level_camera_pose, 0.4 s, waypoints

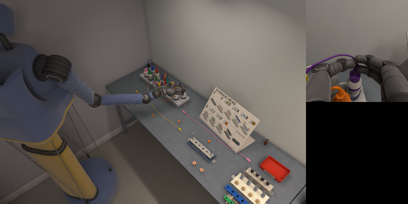R 140 1237 1415, 90 14 42, 43 -5 -90, 0, tips 0 -13 161, 15 3 159, -15 11 161. Base. Camera 1402, -7 70 71, 99 10 0
R535809604590514542543495410000t500500500i500500500m500500500 B500500500

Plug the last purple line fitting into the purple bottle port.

R535812604590514542543495410000t500524481i500486490m500477487
